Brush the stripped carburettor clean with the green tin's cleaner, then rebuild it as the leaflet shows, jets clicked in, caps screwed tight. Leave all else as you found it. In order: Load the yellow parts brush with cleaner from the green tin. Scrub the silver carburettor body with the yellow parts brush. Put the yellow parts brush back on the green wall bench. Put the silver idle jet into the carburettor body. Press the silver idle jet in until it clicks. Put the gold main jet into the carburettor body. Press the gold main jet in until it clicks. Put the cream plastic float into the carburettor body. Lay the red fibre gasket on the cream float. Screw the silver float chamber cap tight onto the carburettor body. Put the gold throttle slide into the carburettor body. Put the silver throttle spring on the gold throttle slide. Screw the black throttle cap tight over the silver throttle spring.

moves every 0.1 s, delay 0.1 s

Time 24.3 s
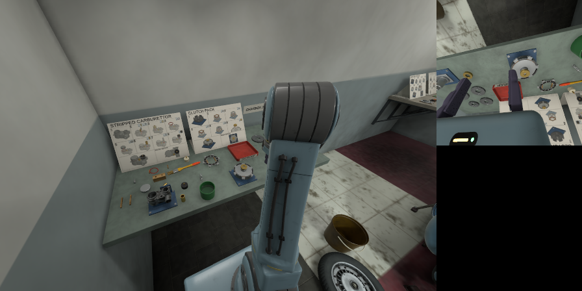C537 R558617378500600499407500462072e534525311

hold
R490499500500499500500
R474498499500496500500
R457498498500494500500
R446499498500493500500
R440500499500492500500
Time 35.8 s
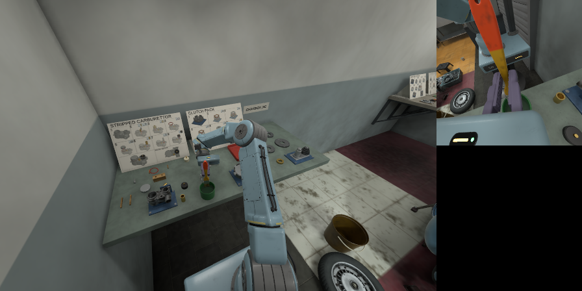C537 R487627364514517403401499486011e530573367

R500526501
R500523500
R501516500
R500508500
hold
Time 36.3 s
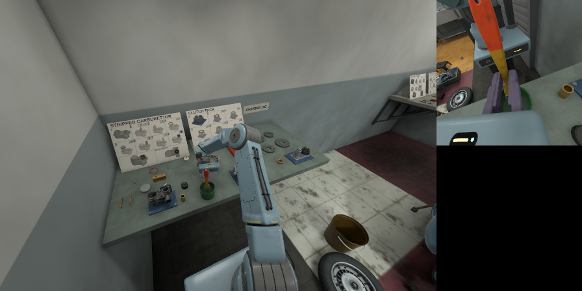C537 R487637364514518403401499486011e526577370

hold
hold
R500488500
R500475500
R500469499500501500500
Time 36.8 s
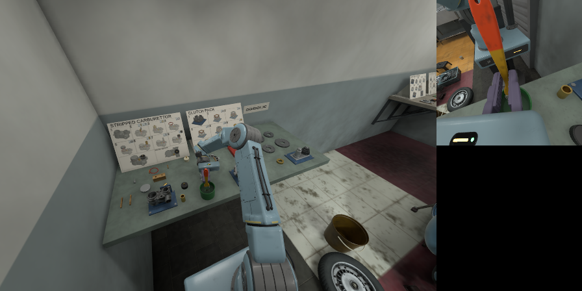C537 R487634364514518403401500486012e527576369

R497469499499502500500
R487476497498509500500
R476483496497516500500
R470486495497519500500
R469488496497521501500
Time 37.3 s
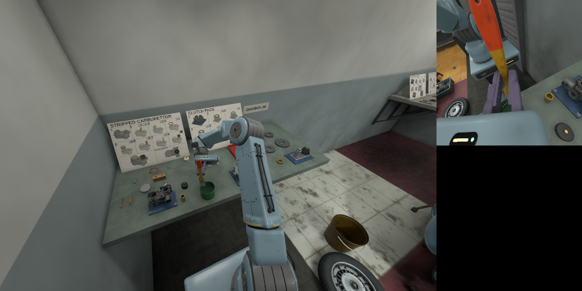C537 R480620363497515401400500503012e526567364

R466490496498523501500e473478480
R464491496497525501500e471479478
R463490496497525501500
R463492497497525502500
R460493496497527502500
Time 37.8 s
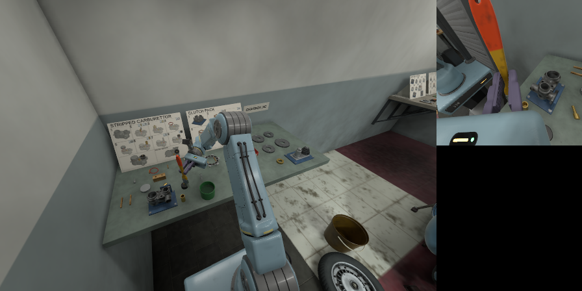C537 R460615361454509411411500546012e512556353

R460493497497528502500
R460495498497529503500
R461500498497528504500
R461502498497528504500
R471508498498522502500
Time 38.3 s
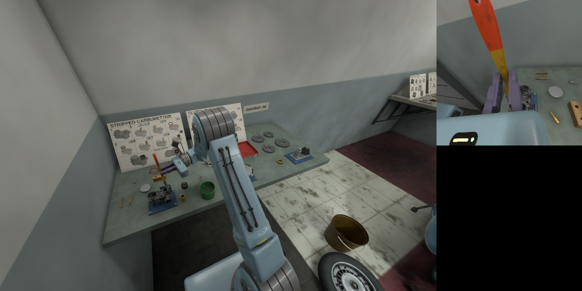C537 R438613360416502446446499584012e499548340

R485515499499512501500
R495515501
R498508500500501500500
hold
hold
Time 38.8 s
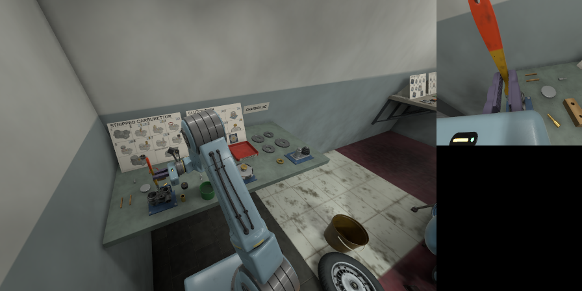C537 R432618360408500461461500592012e492549337

hold
R500501500
R500502502499500500500
R498503507
R495503513
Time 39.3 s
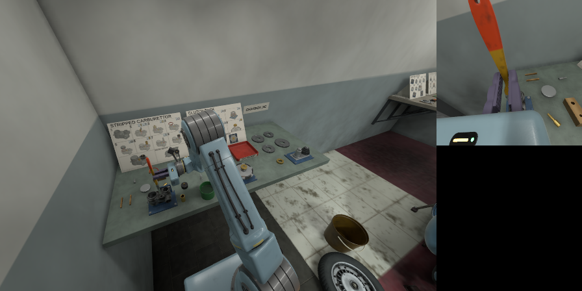C537 R432619360408500461461501592012e492550337

R501502500
R512500474
R514498468
R506500484
R495501510
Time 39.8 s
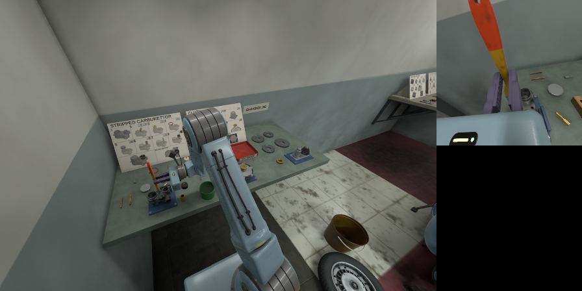C537 R435619354408500461461501592012e494547335

R486500532
R487500533
R493501517
R505500490
R514499467
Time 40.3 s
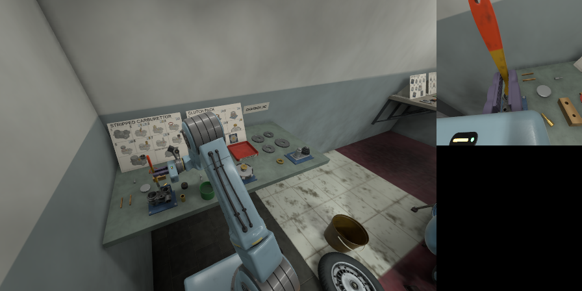C537 R432620362408500461461501592012e492551339

R514499467
R506500485
R496501510
R487500532
R486500533
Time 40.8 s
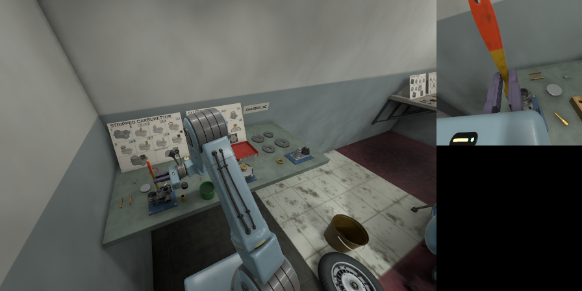C537 R434619358408500461461500592012e494548337

R493501516
R504500490
R513500468
R514499467
R507500483
